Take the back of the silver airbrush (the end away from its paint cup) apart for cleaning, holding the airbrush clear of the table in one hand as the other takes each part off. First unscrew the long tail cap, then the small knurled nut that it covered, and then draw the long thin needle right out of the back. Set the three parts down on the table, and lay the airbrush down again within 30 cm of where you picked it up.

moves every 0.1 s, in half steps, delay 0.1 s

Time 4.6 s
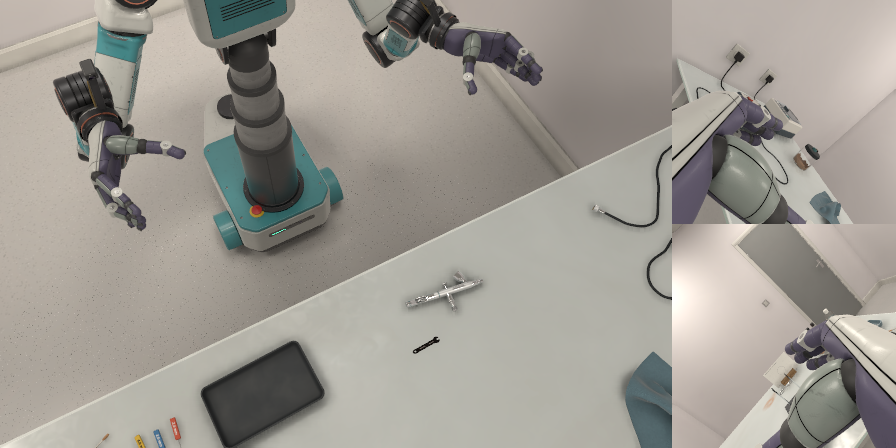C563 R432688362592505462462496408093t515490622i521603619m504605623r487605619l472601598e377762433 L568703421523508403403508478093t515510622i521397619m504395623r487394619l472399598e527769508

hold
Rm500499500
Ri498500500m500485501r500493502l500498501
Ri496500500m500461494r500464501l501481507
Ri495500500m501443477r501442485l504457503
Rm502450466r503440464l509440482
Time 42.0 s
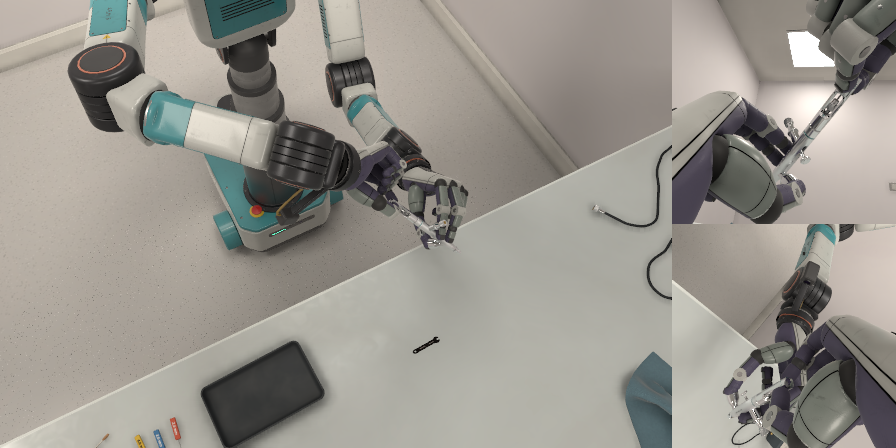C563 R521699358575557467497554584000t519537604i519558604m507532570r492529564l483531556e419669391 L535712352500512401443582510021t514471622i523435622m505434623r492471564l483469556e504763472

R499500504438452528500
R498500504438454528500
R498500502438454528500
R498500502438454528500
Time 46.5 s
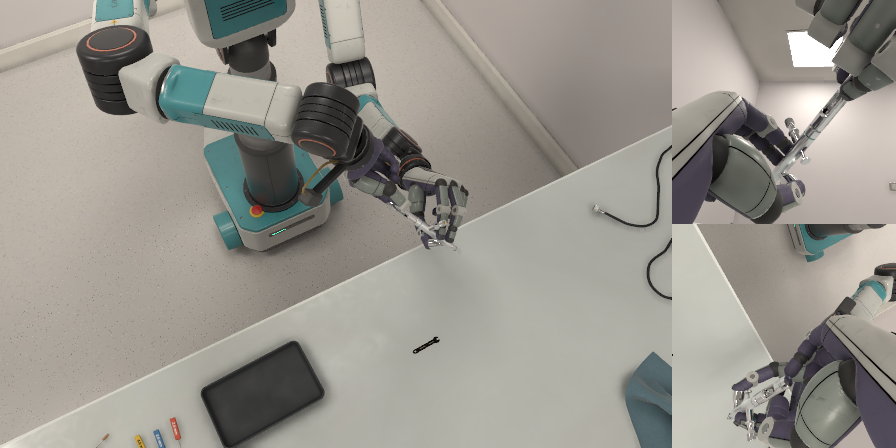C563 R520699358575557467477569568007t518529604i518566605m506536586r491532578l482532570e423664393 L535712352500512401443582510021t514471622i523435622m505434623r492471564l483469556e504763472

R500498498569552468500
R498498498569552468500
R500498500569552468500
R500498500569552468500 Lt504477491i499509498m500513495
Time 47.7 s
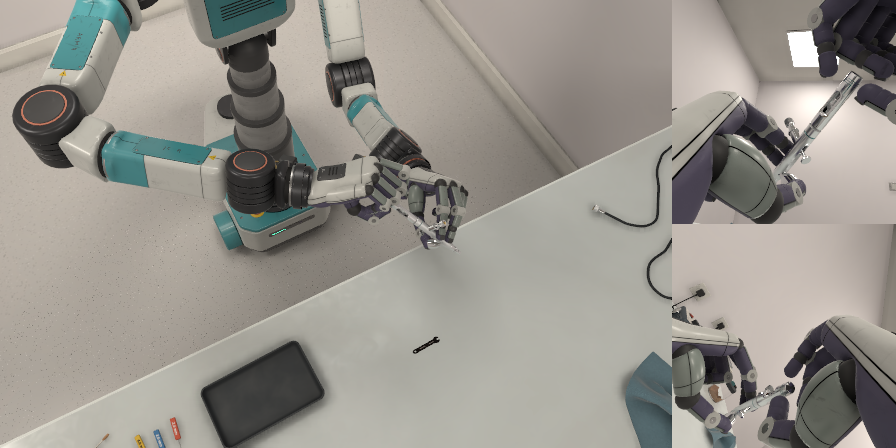C563 R520699357575558468565426517007t518529604i518566605m506536586r491532578l482532570e391689388 L535712352500512401443582510021t514471622i523435622m506434623r492471564l483469556e504763472

R500500500567554468500
R498502500569554468500
R498500500568554470500
R500500500568554470500e541522495
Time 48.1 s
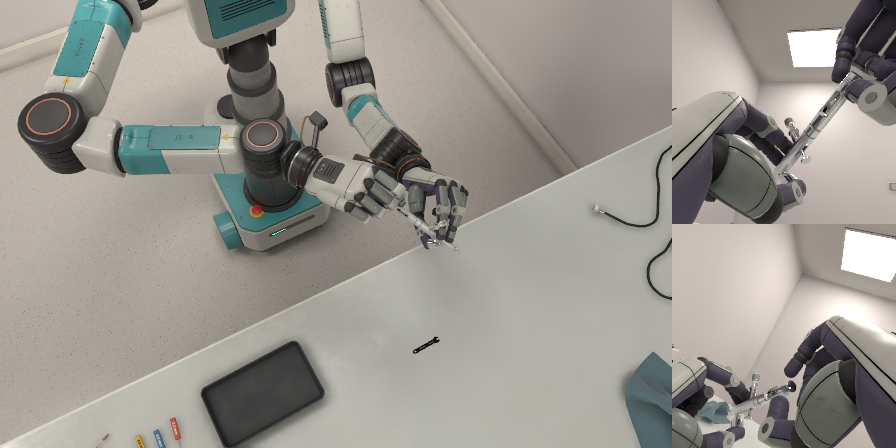C563 R519699357575557468539422452007t518529604i518566605m506536586r491532578l482532570e391693388 L535712352500512401443582510021t514471622i523435622m506434623r492471564l483469556e504763472

R500500502566554470500
R500500502566554470500e563514496
R502498502569554468500
R502496502568556470500
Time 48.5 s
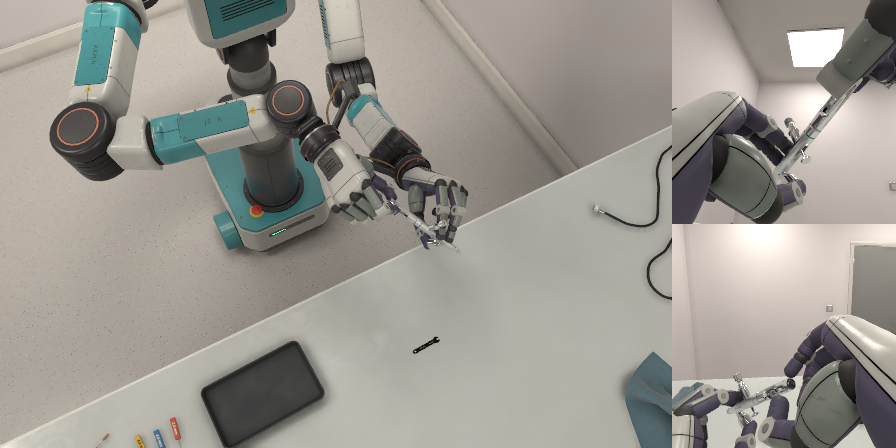C563 R519700357575557468495456410007t518529604i518566605m506536586r491532578l482532570e402698387 L535712352500512401443582510021t514471622i523435622m506434623r492471564l483469556e504764472

R502496500568556470500e578504506
R502496502568554470500
R502498502570554471500e573500511
R502498502568552470500
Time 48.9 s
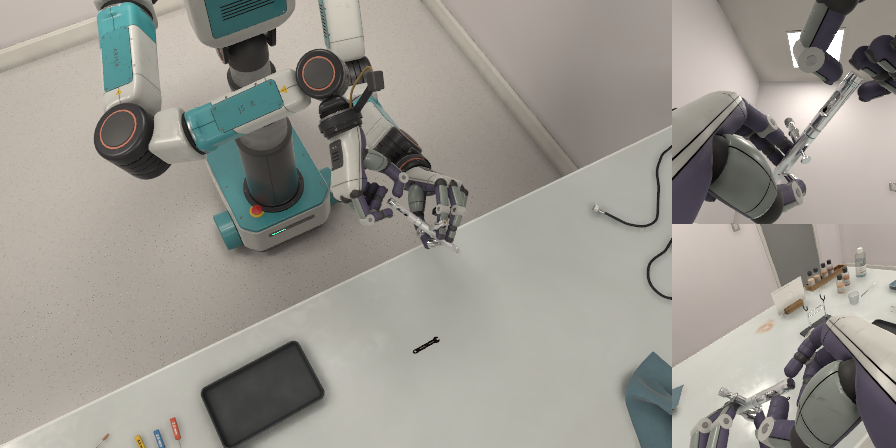C563 R519700358575557467453512413007t518529604i518566605m506536586r491532578l482532570e418700389 L535712352500512401443582510021t514471622i523435622m506434623r492471564l483469556e504763472

R502496502562550472500
R502498502556544475500
R502498502547536480500
R500498500536528486500
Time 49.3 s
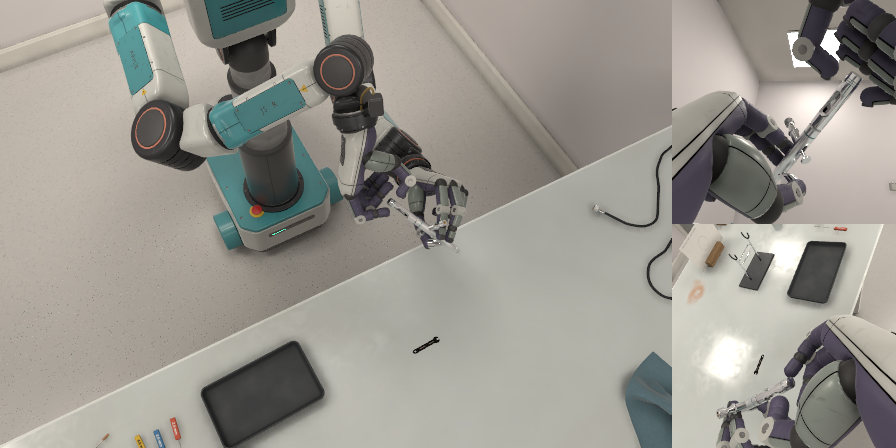C563 R520699358575557467434560455007t518529604i518566605m506536586r491532578l482532570e434701393 L535712352500512401443582510021t514471622i523435622m506434623r492471564l483469556e504763472

R500498500519516492500
hold
hold
R500500500498498498500t500502500i500498500
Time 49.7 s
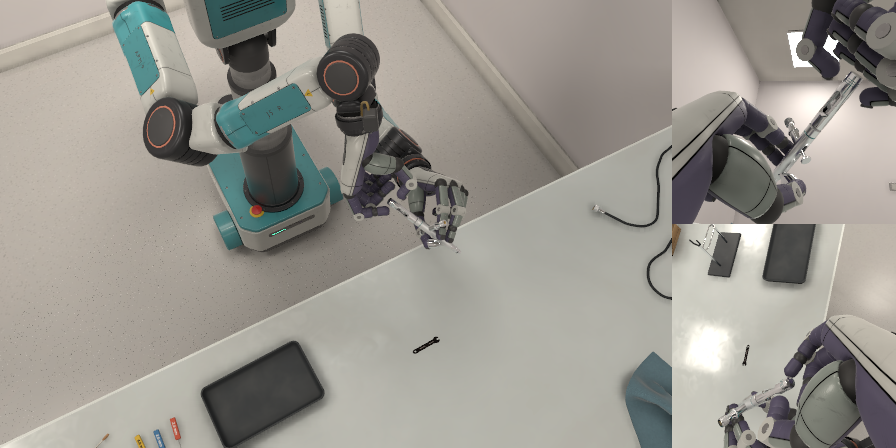C563 R520699358575558467434566465007t518529604i518566605m506536586r491532578l482532570e436700393 L535712352500512401443582510021t514471622i523435622m506434623r492471564l483469556e504763472

R500502500497498494500t500505500i500495499e487502494
hold
Ri501495499
Rt500502500i501496499
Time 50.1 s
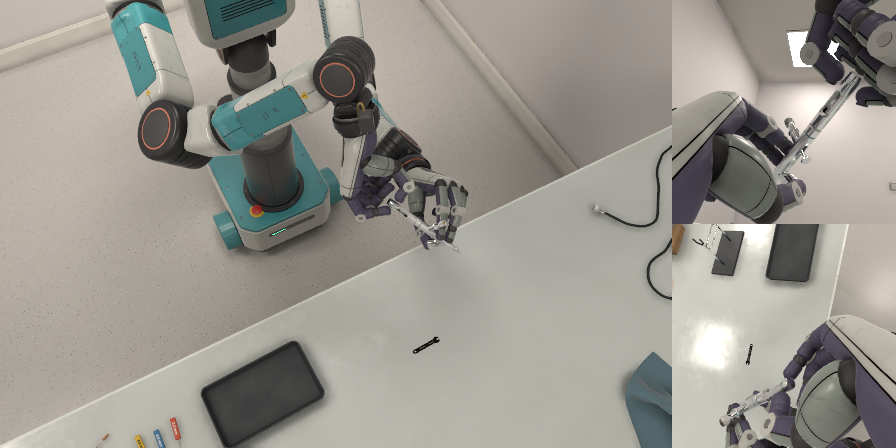C563 R520700358577555467436568464001t518533604i518562604m506536586r491532578l482532570e434701393 L535712352500512401443582510021t514471622i523435622m506434623r492471564l483469556e504764472

Ri501496499
Rt500502500i500496499
Rt500502500i499500500
Rt500502498i500498499r500499499
Rt500506496i501494496m501498496r500499496l501499497
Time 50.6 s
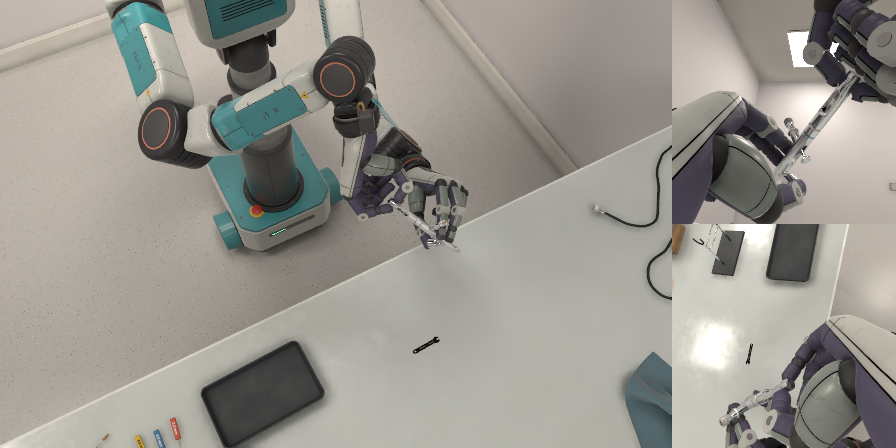C563 R520700358577555467436568464000t518535604i519559604m506536586r491532578l482532570e434701393 L535712352500512401443582510021t515471622i523435622m506434623r492471564l483469556e504764472

Rt501508495i502491494
Ri502492495m500498496r500499496l502499496
Rt501509496i502491495m500498496r500499496l502500496
Rm500498496r500499496l502500496
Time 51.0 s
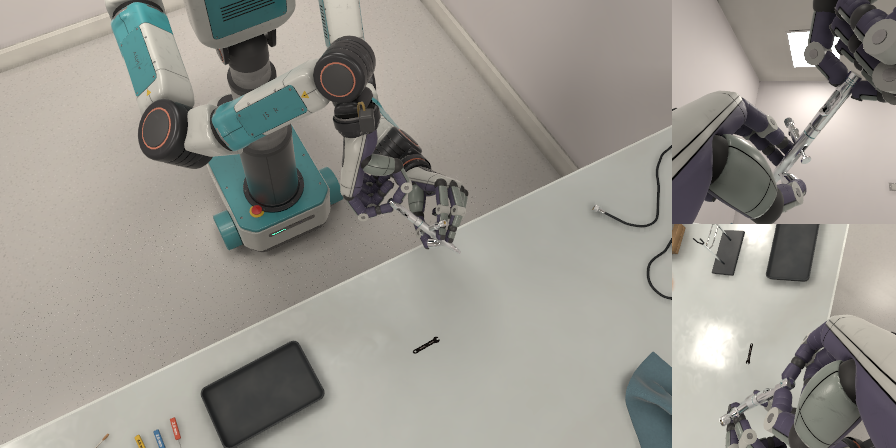C563 R520700358577555467436568464000t518537603i520558603m506534582r492530574l483531566e434701393 L535712352500512401443582510021t515471622i523435622m506434623r492471564l483469556e504764472

Rm500499496r500499496l501499496
Rm500499496r500499496l500499496
Rm500499496r500499496l500499496
R498500500491494505500m500499496r500499496
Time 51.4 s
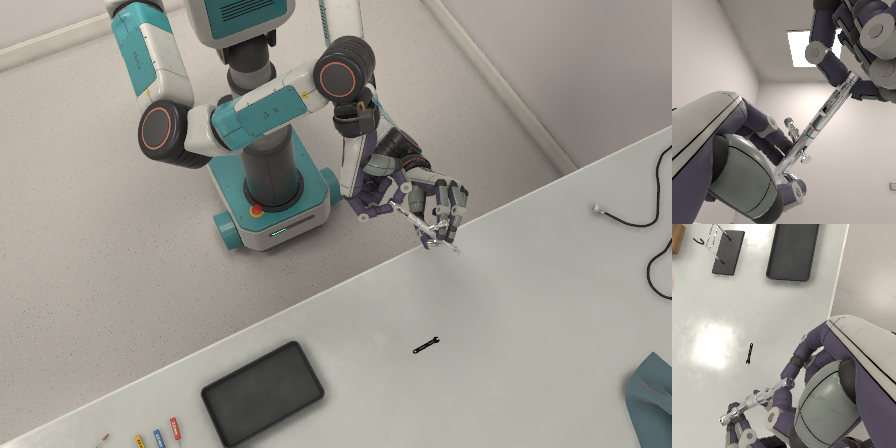C563 R520700358577555467436568464000t517537604i520558603m507532577r492529570l483530561e434701393 L535712352500512401443582510021t515471622i523435622m506434623r492471564l483469556e504764472

R498500500483488508500m500500496r500499496l501500498
R498500502474482511500
R498500502470478514500m500500497r500500497l500501499
R498498500464474516500
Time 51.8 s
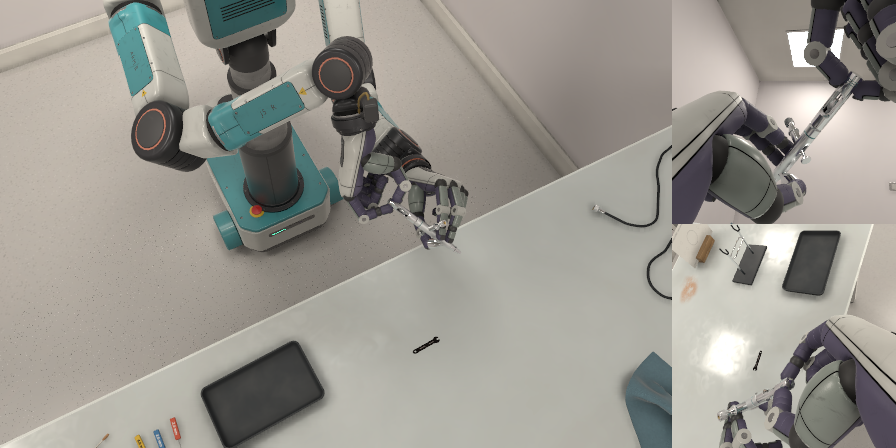C563 R520700358576555467436557447000t517537604i520558603m507532572r492528566l484530558e431701392 L535712352500512401443582510021t514471622i523435622m506434623r492471564l483469556e504764472

R498498498458470517500m500501498r500500497
R498500500453466520500
R498500500449464522500
R500498500447462523500e449492490
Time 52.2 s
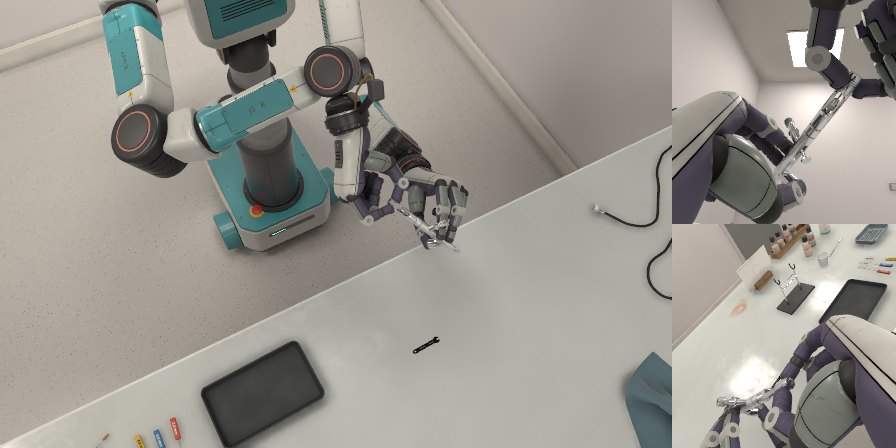C563 R520700358577555467447525419000t517537604i520558603m507533570r492528564l483531557e424701390 L535712352500512401443582510021t515471622i523435622m506434623r492471564l483469556e504764472

R500498498444460525500
R498498498442458525500 Lt502477491
R498498500442458525500e440490494
R498498500442460525500
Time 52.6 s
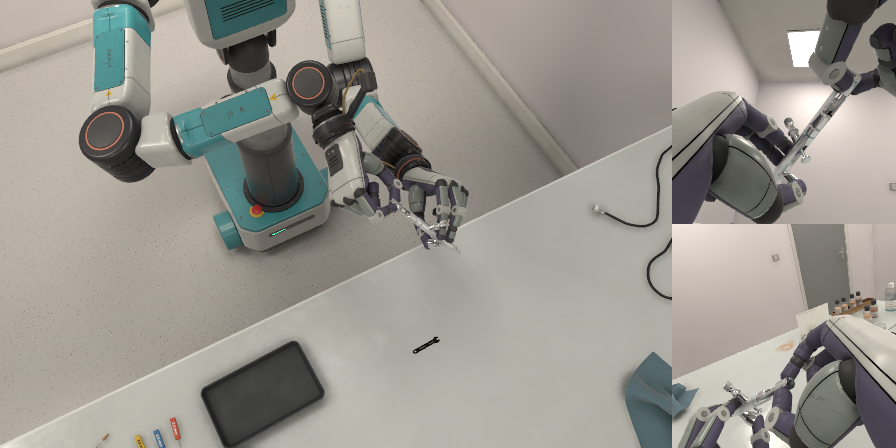C563 R519700357576555467475478406000t517537604i520558603m507533570r492528564l483531557e412700388 L535712352500512401443582510021t514471622i523435622m506434623r492471564l483469556e505764472

R500498500443458523500
R500498500445458523500
R500496500444458525500e449488504
R500496500442458525500
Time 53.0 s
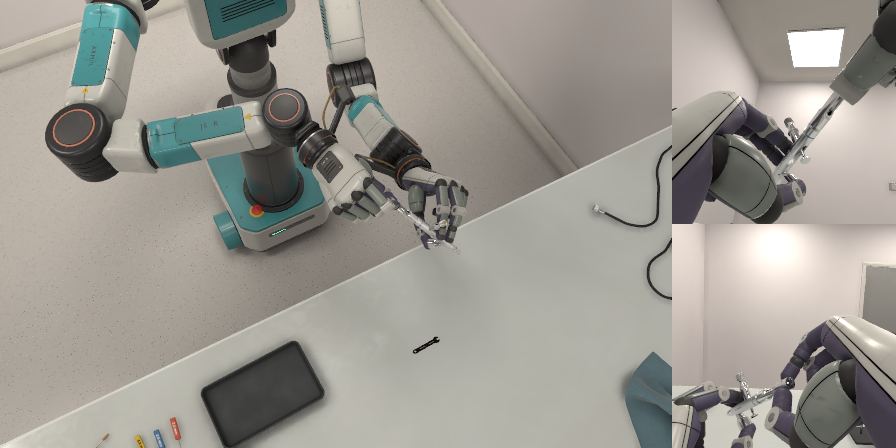C563 R519700357576555467512438423000t517537604i520558603m507533570r492528564l483531557e399699387 L535712352500512401443582510021t514471622i523435622m506434623r492471564l483469556e505764472

R500496500443458523500e463480503
R502498500445458523500
R502496500444458525500
R500496502442458525500
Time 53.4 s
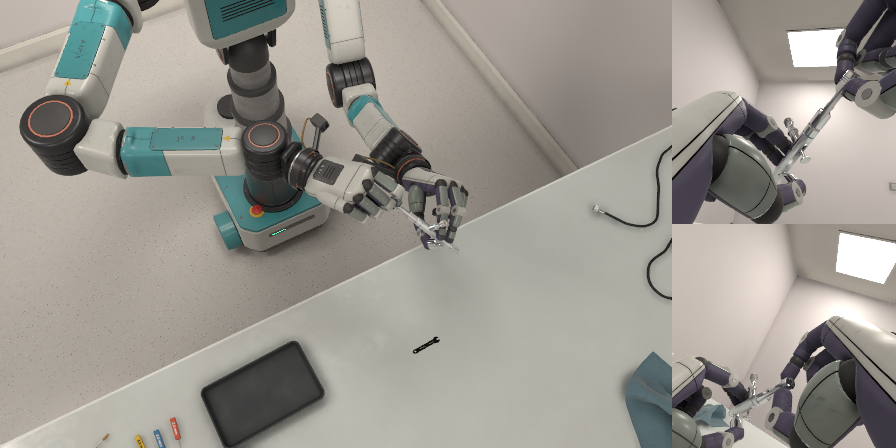C563 R520699356576555466544418465000t517537604i520558603m507533570r492528564l483531557e391694388 L535712352500512401443582510021t514471622i523435622m506434623r492471564l483469556e504764472

R501496504442456525500
R502498502444458525500
R502498502444458525500
R501498504444458525500t503508495r500501498
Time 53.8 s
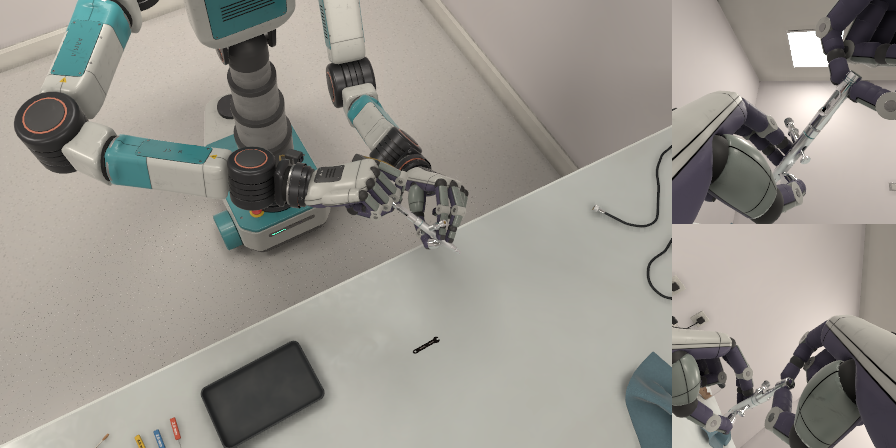C563 R520699356576555466563425519000t517537604i520558603m507533570r492528564l483531557e390693388 L535712352500512401443582510021t514471622i523435622m506434623r492471564l483469556e505764472

R501498504444458525500
R501498504444456525500
R501498504444456525500
R501498504442458525500
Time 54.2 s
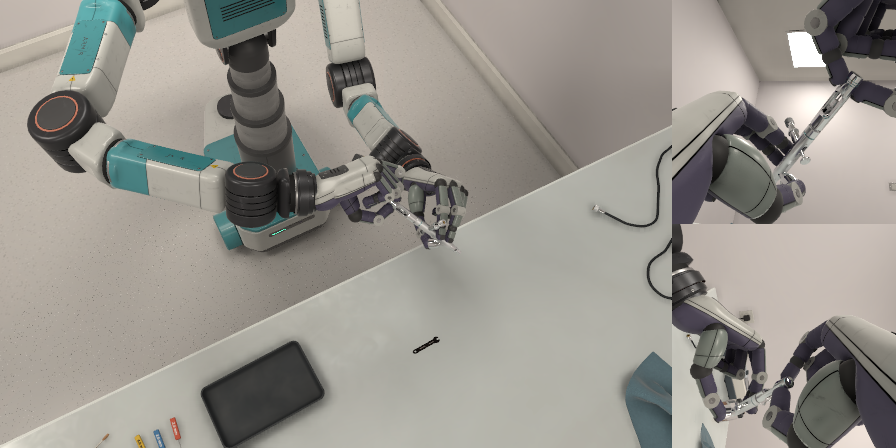C563 R520699357576555467560457567000t519537604i520558603m507533570r493529564l483531557e396691388 L535712352500512401443582510021t514471622i523435622m506434623r492471564l483469556e504764472

R501498504442458525500
R501498504444458525500
R501500504444460527500
R499500504442460527500
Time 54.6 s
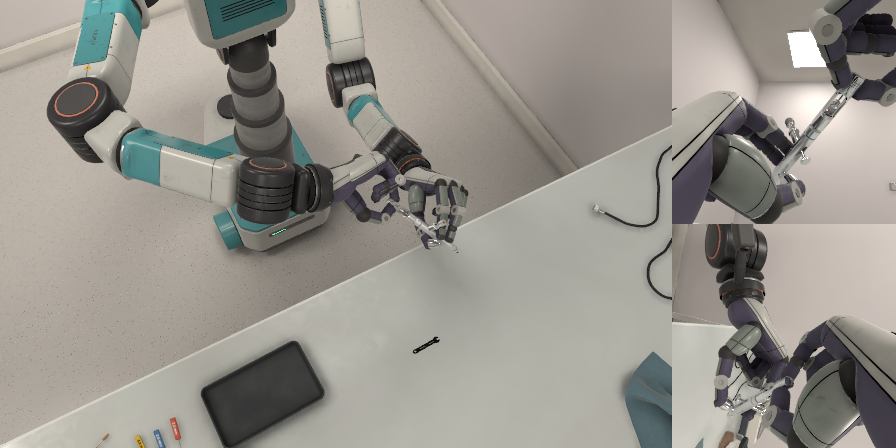C563 R520699357577555467538503593000t519537604i520558603m507533570r493529564l483531557e406684387 L535712352500512401443582510021t514471622i523435622m506434623r492471564l483469556e504764472

R499500504442458527500
R499500504444458525500
R499500504444460525500
R499500504442460527500
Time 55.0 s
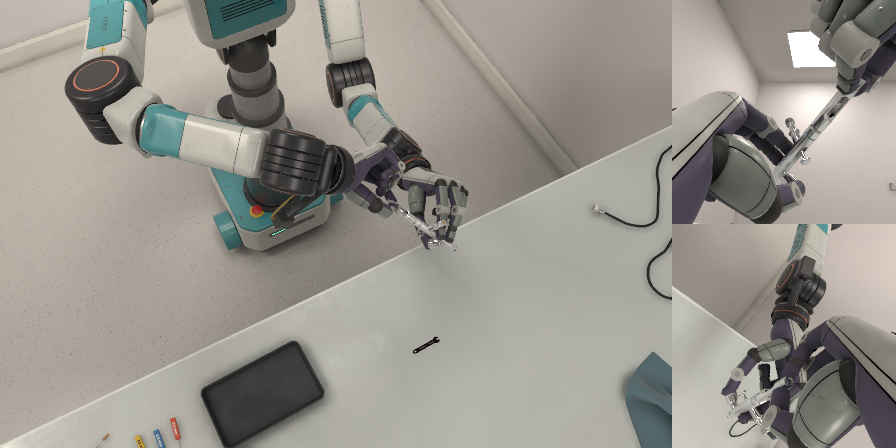C563 R520699358577555467503548588000t519537604i520558603m507533570r493529564l483531557e416675389 L535712352500512401443582510021t513471622i523435622m506434623r492471564l483469556e504764472

R499498504442460527500
R500500502444460525500
R498500502444458525500
R498500502442458525500
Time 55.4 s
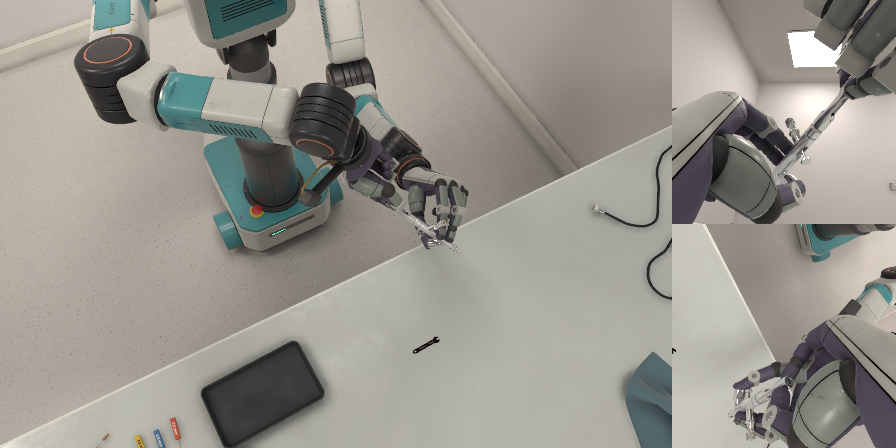C563 R520699358577555467463580548000t520537604i520558603m507533570r493529564l483531557e422665393 L535712352500512401443582510021t514471622i523435622m506434623r492471564l483469556e504764472

R500500502442460525500t500509495
R498500502442460525500
R498500502444460525500
R498500502449464524500
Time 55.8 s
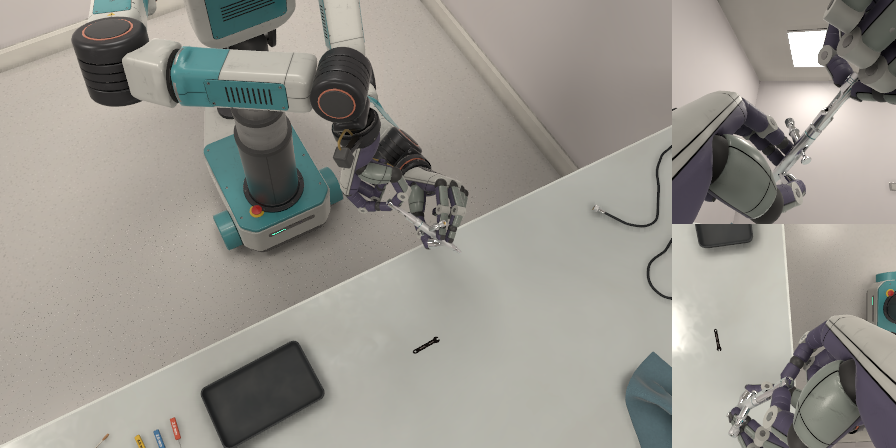C563 R520699358577555467442582502000t519537604i520558603m507533570r493529564l483531557e422661395 L535712352500512401443582510021t514471622i523435622m506434623r492471564l483469556e504764472

R498500502453468520500
R498500500462472517500
R498498500470478514500
R500498500483490508500
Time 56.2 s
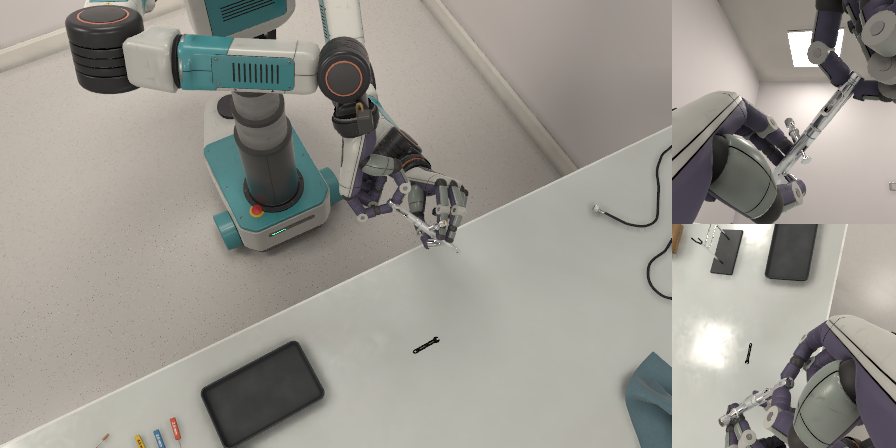C563 R520700358577555467436564459000t519537604i520558603m507533570r493529564l483531557e421656396 L535712352500512401443582510021t514471622i523435622m506434623r492471564l483469556e504764472

R500498502496498501500
hold
hold
Rt500507496i500493496
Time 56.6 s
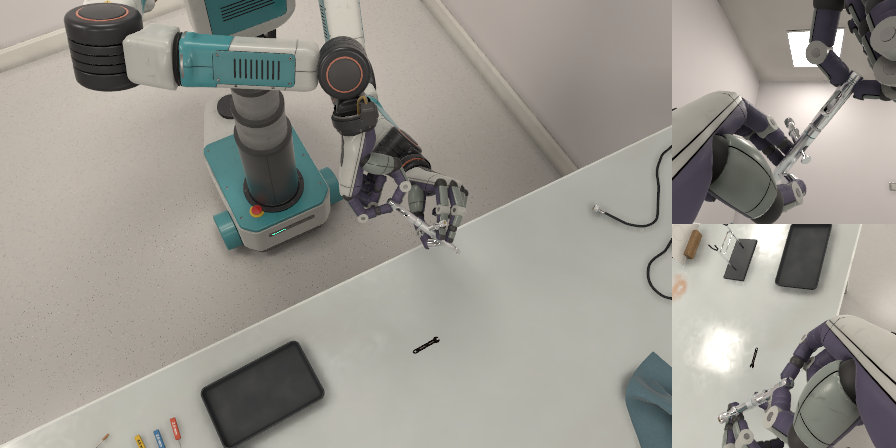C563 R520700358577555467436563457000t519537604i520558603m507533570r493529564l483531557e421655396 L535712352500512401443582510021t514471622i523435622m506434623r492471564l483469556e504764472

Rt500502499i500498499r500500499
Rt500499500i501500500r500500499l501500500
Ri501500500r499500500l499500500
Rt500499500i500501500r499500500l499500500
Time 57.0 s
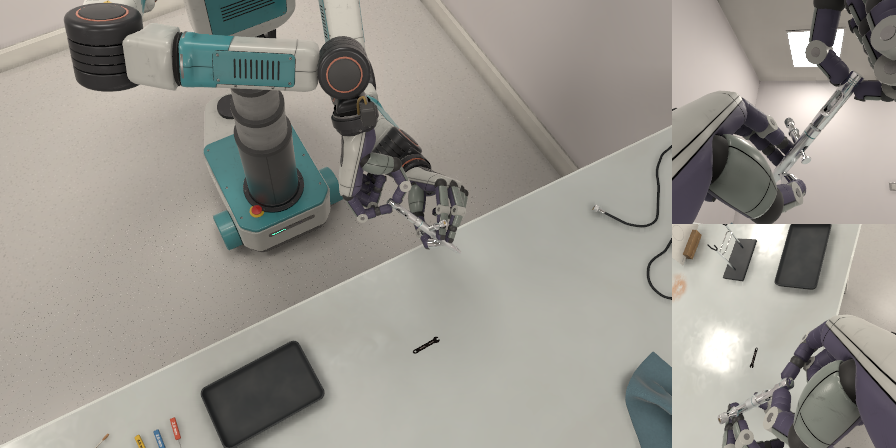C563 R520700358576555467436563457000t518536604i520559604m507533570r493529564l483531556e421655396 L535712352500512401443582510021t514471622i523435622m506434623r492471564l483469556e504764472

Rt500499500r500501500l500500501
Rt500496500i500503500r501500500l501500500
Rt499492500i499507501m500500505r500500503l501500504
Rt500495500m500501510r499500507
Rt500498500i499503501m500502511r499500506l500501509
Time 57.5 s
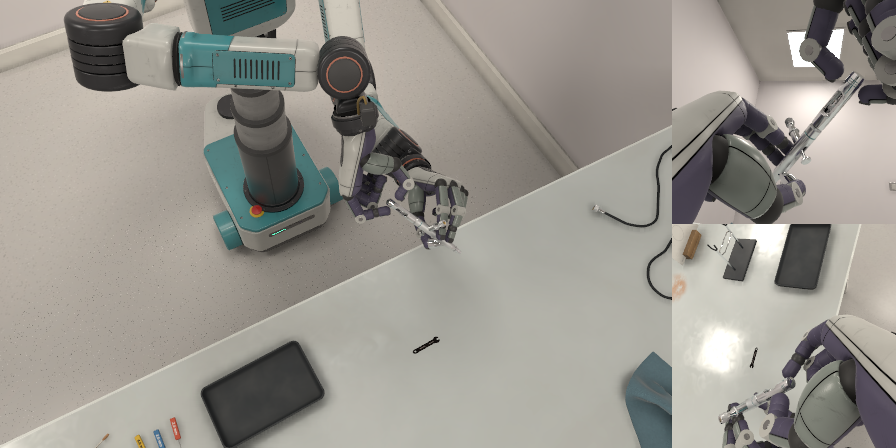C563 R520700358576555467436563457003t518530604i519564605m507533573r492529566l483531558e421655396 L535712352500512401443582510021t514471622i523435622m506434623r492471564l483469556e504764472

Ri499500500m500503510l500500505
Rm500502507r500501503l500501508
Rt499500500r500501503
Rm500501502r500501503l500501506
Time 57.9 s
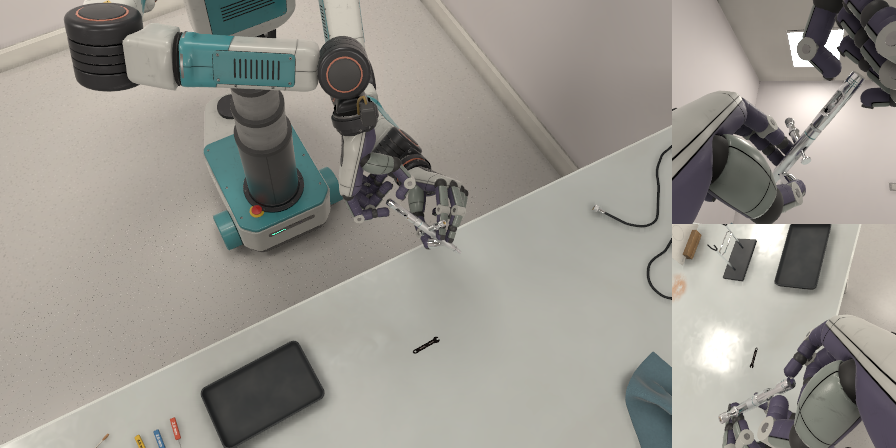C563 R520700358576555467436563457006t518529604i518566605m507535585r492530573l482531566e421655396 L535712352500512401443582510021t514471622i523435622m506434623r492471564l483469556e504764472

R500500500502502498500r499501503l500501502
R500500500515510494500r499501503l500501502
R500498502530522488500
R500498502545532481500 Lt504477491i500509498
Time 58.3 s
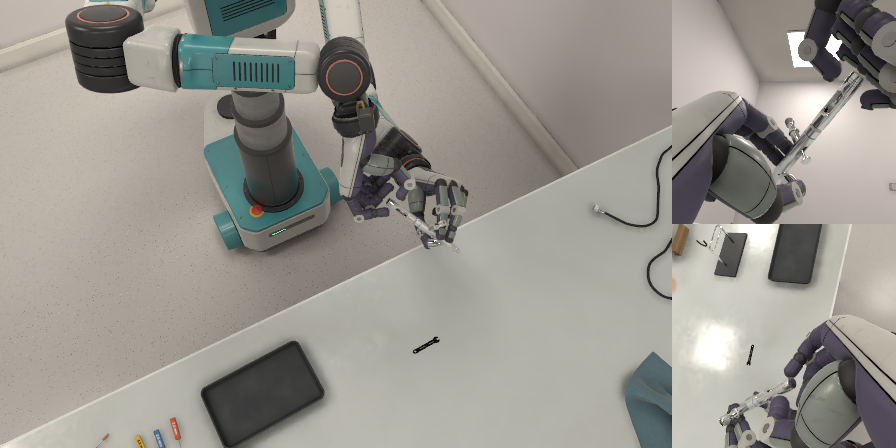C563 R520700358576555467436569466006t517529604i518566605m507536586r491531578l482532570e421656396 L535712352500512401443582510021t514471622i523435622m506434623r492471564l483469556e504764472

R502498502553538477500
R502498500562546472500m500500501e505522493
R502496500569550468500
R500496502571550469500
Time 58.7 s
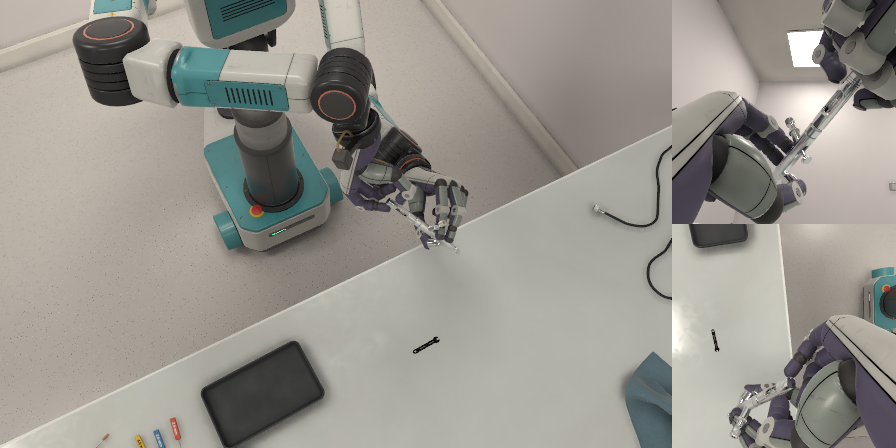C563 R520699358576555466448583520006t517529604i518566605m507536587r491531578l481532570e423660395 L535712352500512401443582510021t515471622i524435622m506434623r492471564l483469556e504764472

R500498500571550469500
R500498498571550469500
R500498498571550469500
R500498500571552469500
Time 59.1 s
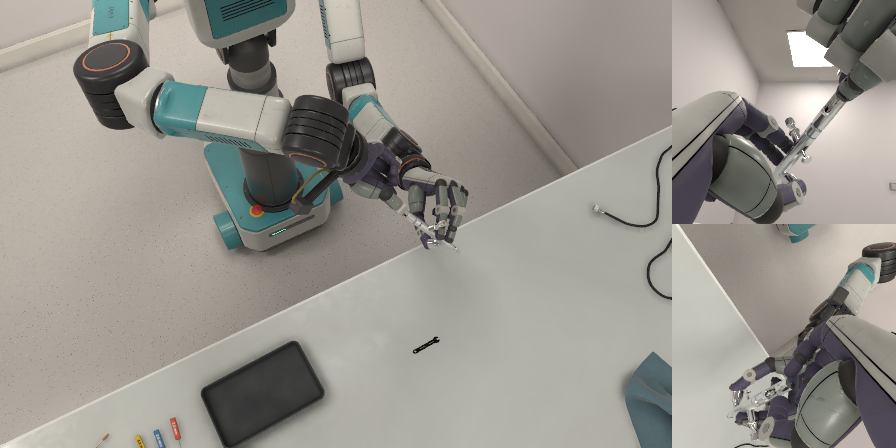C563 R520699358576555467487564576006t517529604i518566605m507536587r491531578l481532570e421669391 L535712352500512401443582510021t515471622i524435622m506434623r492471564l483469556e504763472

R498498500571552469500
R498498498571550467500
R498498498571550467500
R498498500571552469500
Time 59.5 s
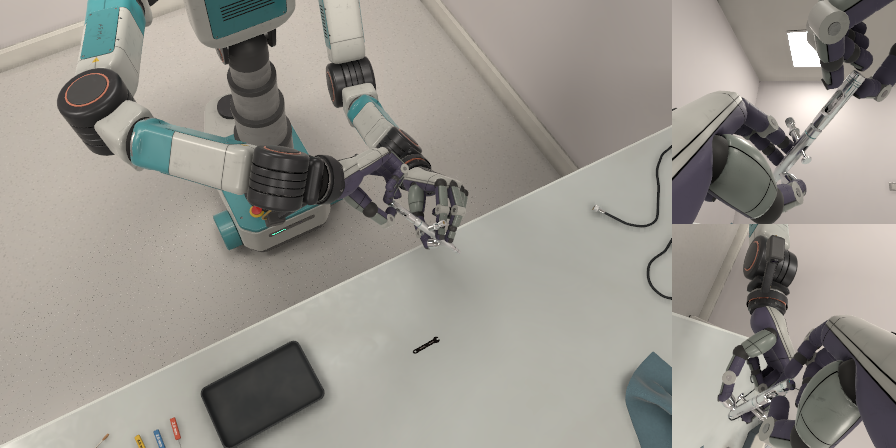C563 R520699357576555467532512594006t517529604i518566605m507536587r491531578l481532570e412680388 L535712352500512401443582510021t515471622i524435622m506434623r492471564l483469556e504763472

R498498500571552469500
R498500500571550467500
R498500500571550467500
R498500500571552469500
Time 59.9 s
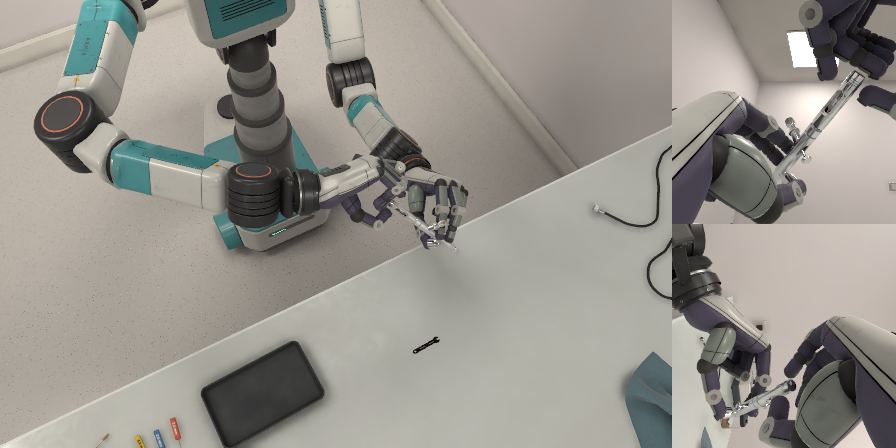C563 R520699357576556467561455565006t517529604i518566605m507536587r491531578l481532570e399691387 L535712352500512401443582510021t515471622i524435622m506434623r492471564l483469556e504763472

R498500500571552469500
R500498500569552466500
R500498500569552466500
R498500500571552469500e500496500
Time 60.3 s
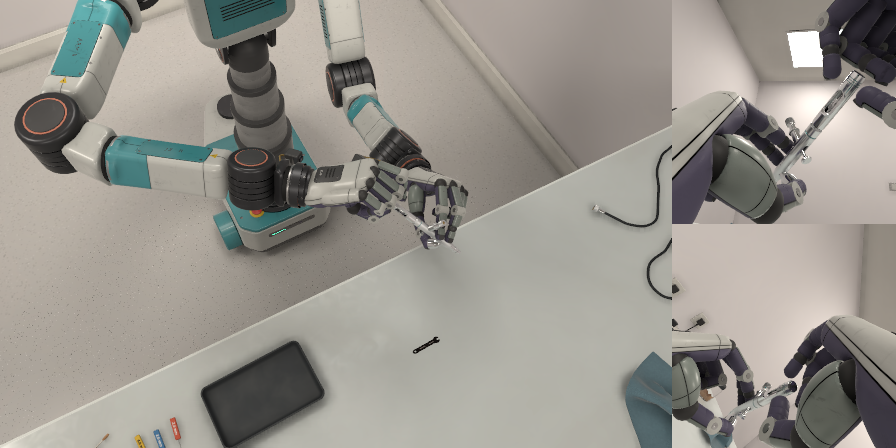C563 R520699357577555467559420504006t517529604i518566605m507536587r491531578l481532570e390693388 L535712352500512401443582510021t515471622i524435622m506434623r492471564l483469556e504763472

R496500499571552469500
R498504500571552469500
R500502500571554469500e539514495
R500500500570554471500
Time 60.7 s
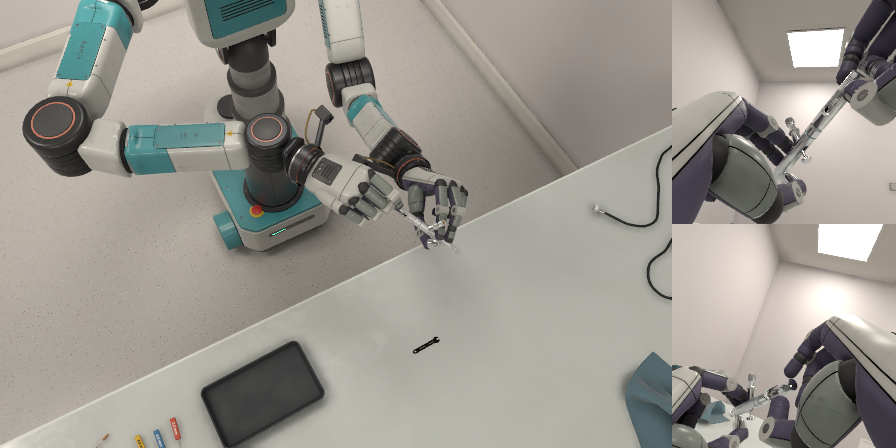C563 R519700357577555468528425440006t517529604i518566605m507536587r491531578l481532570e392695388 L535712352500512401443582510021t515471622i524435622m506434623r492471564l483469556e504763472

R502498502570552471500e559510495
R502500502571552469500
R502498502571554469500e573504499
R502496502571552469500
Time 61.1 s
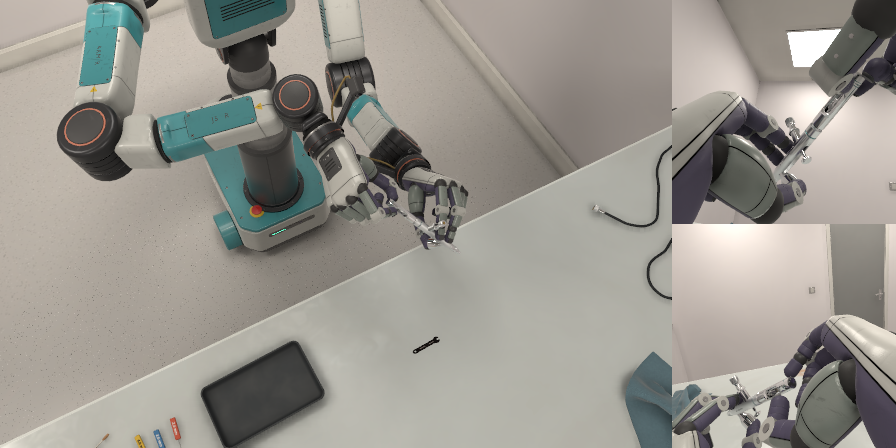C563 R519700357577555467483468407006t517529604i518566605m507536587r491531578l481532570e404698387 L535712352500512401443582510021t515471622i524435622m506434623r492471564l483469556e504763472

R502494502570552471500
R502498502572552471500
R502498502570552471500e567502513
R502498502564548472500
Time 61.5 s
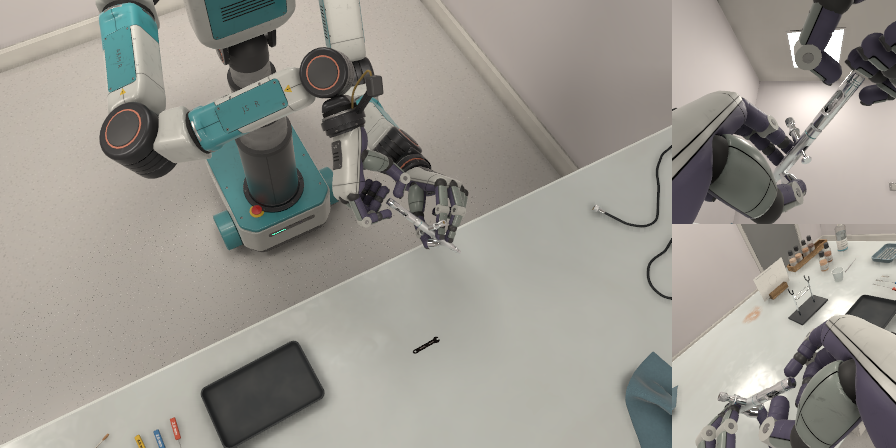C563 R519700358577555467447527420006t517529604i518566605m507536587r491531578l481532570e420699389 L535712352500512401443582510021t515471622i524435622m506434623r492471564l483469556e505764472

R500496502558542475500
R500498502547536480500
R500498500536528484500
R500498500519514492500
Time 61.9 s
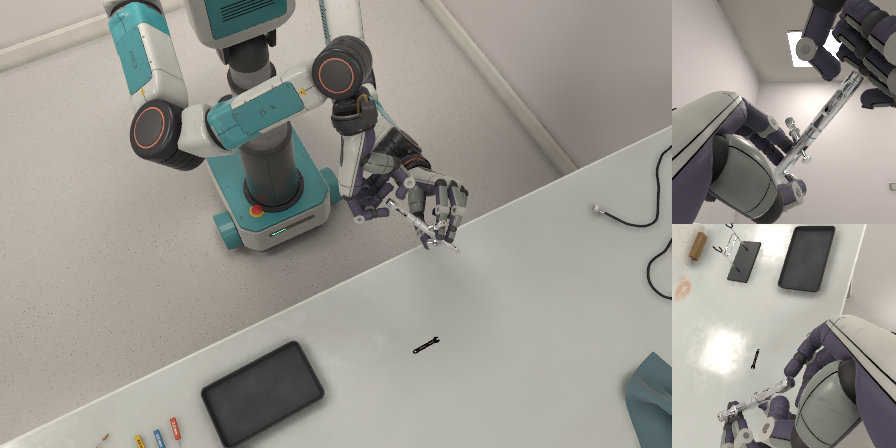C563 R520700358576555467435564458006t517529604i518566605m507536587r491531578l481532570e431700392 L535712352500512401443582510021t515471622i524435622m506434623r492471564l483469556e505764472

R500498500506504497500 Lt505477492
hold
hold
R498498502t500502500i500498500
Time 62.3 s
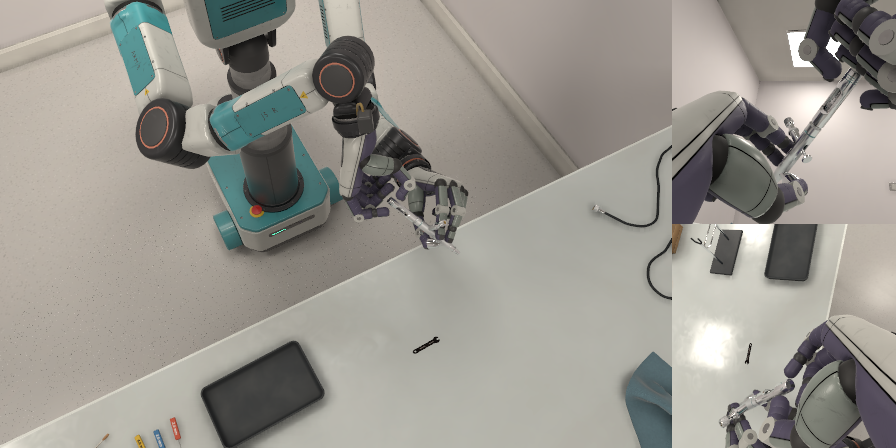C563 R520700358577555467436568465006t517529604i518566605m507536587r491531578l481532570e433700392 L535712352500512401443582510021t516471622i524435622m506435623r492471564l483469556e505764472

R496498503t500505500i500495499
Lt502477491i498510498
Ri501495499
Rt500502500i501495499
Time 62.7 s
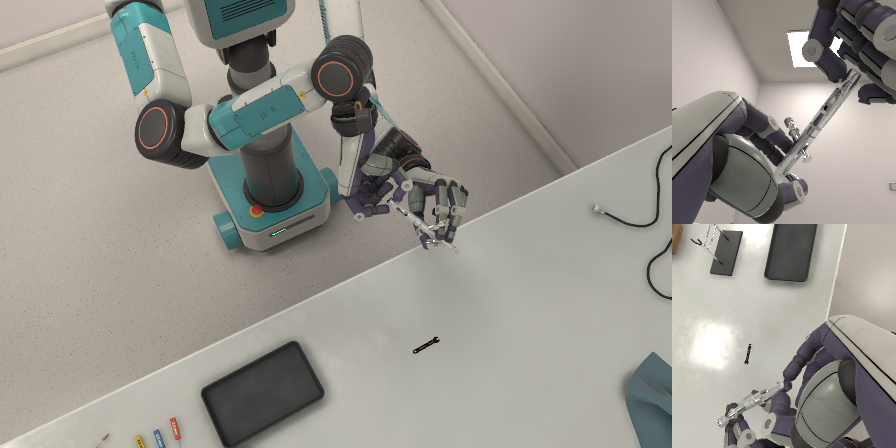C563 R519700358577555467436568465000t517533604i518561604m507536587r491531578l481532570e433700392 L535712352500512401443582510021t516471622i524435623m506435623r492471564l483469556e505764472

Rt500502500i501495499
Rt500503500i500495499
Rt500500499i500499499
Rt501503497i501497498m500499497r500499497l501500498
Rt501507495i501494495m500498496r501499496l502499496
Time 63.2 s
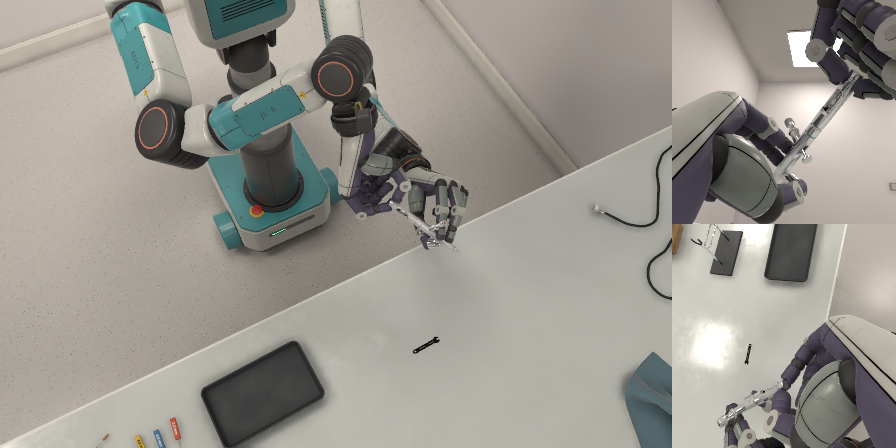C563 R519700358577555467436568464000t517535605i519557604m507536587r491531578l481532570e433700392 L535712352500512401443582510021t515471622i523435623m506435623r492471564l483469556e505764472

Ri501493496m500498496r501499496
Rt501508496i502491495m500498496r500499496l502500496
Rt500508496m500498496r500499496l501500496
Rm500498496r500499496l501499496
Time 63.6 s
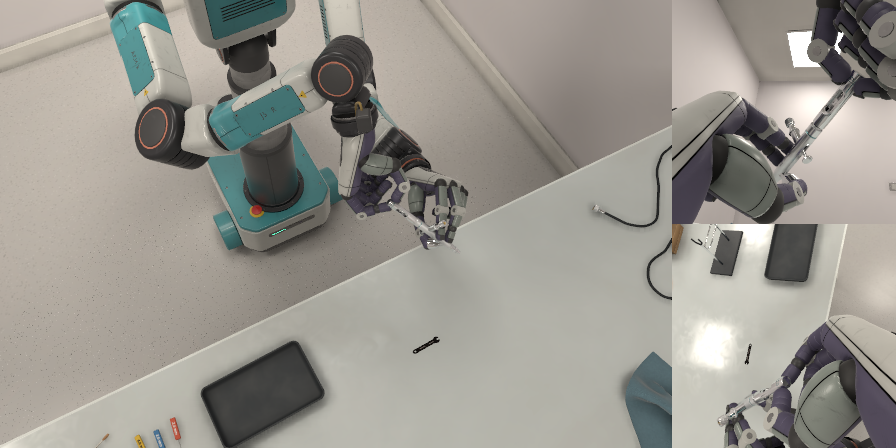C563 R519700358577555467436568464000t518536604i519557603m507534583r492530574l483531566e433700392 L535712352500512401443582510021t515471622i523435623m506435623r492471564l483469556e505764472

Rt500509494i501491494m500499496r500499496l501499496
Rm500499496r500499496l501500496
R500498500498500502500m500499496r500499496
R498500500491494505500i500490494m500499496r500499496l500500498
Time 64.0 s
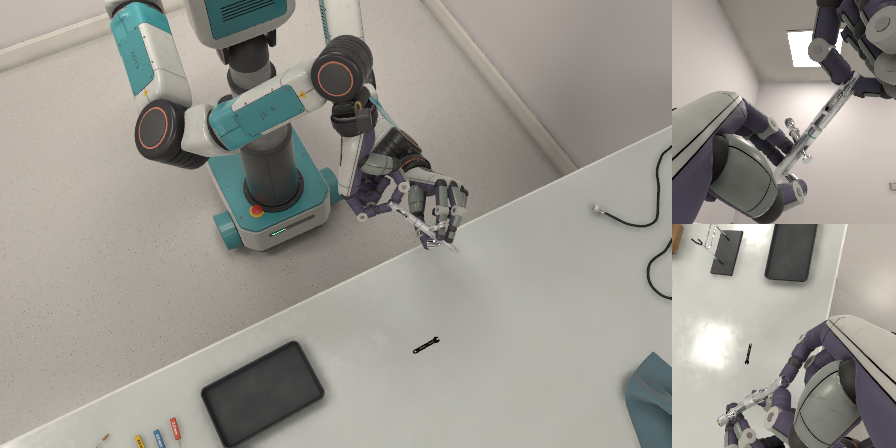C563 R519700358577555467436568464000t518537604i521556604m507532577r492529570l484531560e433700392 L535712352500512401443582510021t515471622i523435623m506435623r492471564l483469556e504764472

R498500500483488508500
R498500500474482511500m500500497r500500497l500500499
R500498502468478514500e475494493
R500500500464474518500
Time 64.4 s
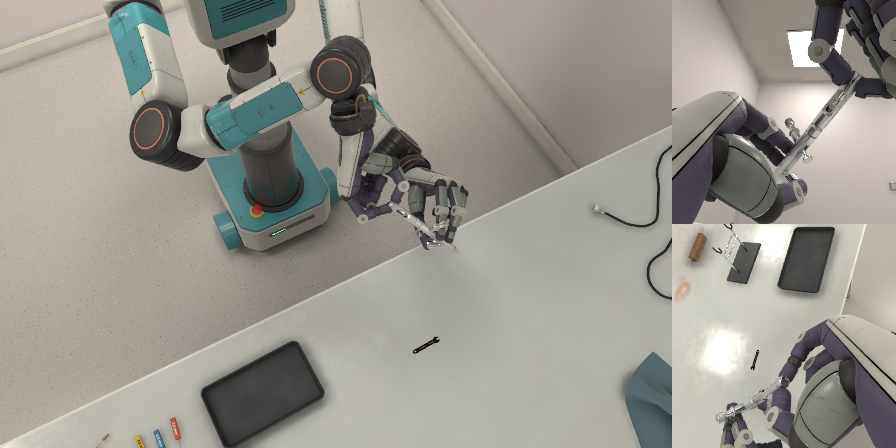C563 R519700358577555467436557447000t518537604i521557604m507531573r492528566l483531557e429700391 L535712351500512401443582510021t515471622i523435623m506435623r492471564l483469556e504763472

R498498500459470519500m500501498r500501498
R498500500453466520500
R498500500449462522500
R498498500447460523500e447488489 Lt501477491i499510497m500511495
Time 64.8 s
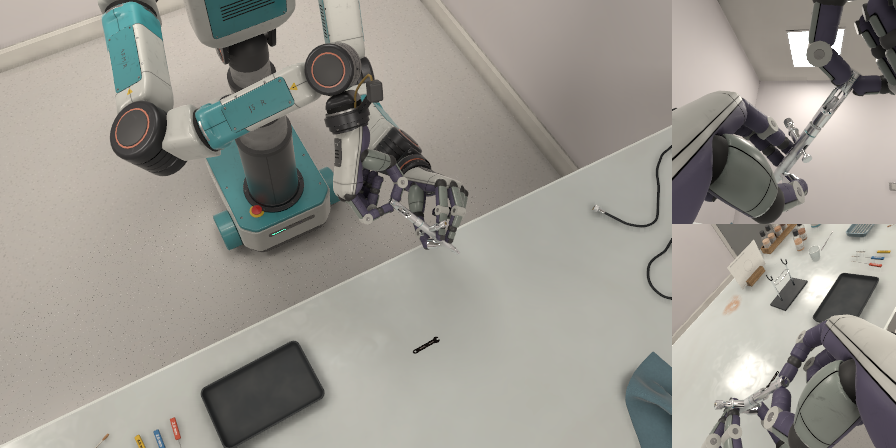C563 R519700358576555467445530422000t518537604i521557604m507532571r492529565l483531557e423700389 L535712351500512401443582510021t516471622i523435623m506435623r492471564l483469556e504763472

R498498498444460525500
R498498498442460525500
R500498500442458525500
R500498500442458525500e442492499
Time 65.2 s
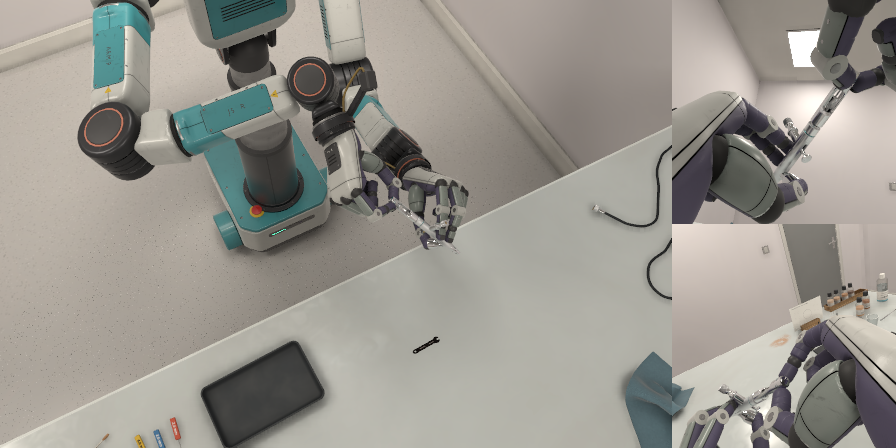C563 R519700357576555467471483406000t518537604i521557604m507532570r492529565l483531557e411698388 L535712352500512401443582510021t516471622i524435622m506435622r492471564l483469556e505764472

R500498500442458525500
R500498500442458525500
R500498500443458523500e449490504
R500496498443458523500
